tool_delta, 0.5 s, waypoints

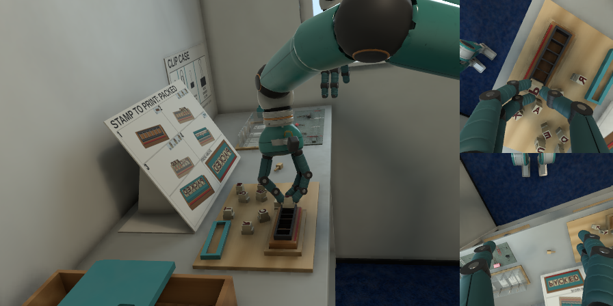R 241 224 988, 0 100 0, -50 0 -86, 126, tips 0 -75 146, 12 74 147, -12 74 147. L 61 379 732, -2 98 -18, -98 -5 -18, 8, tips 0 13 145, 12 -15 146, -12 -9 144. Camera 446, -5 35 94, 99 15 0

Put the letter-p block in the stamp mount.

R500500500 L502505508513486501492t500495497i500510496m500500500
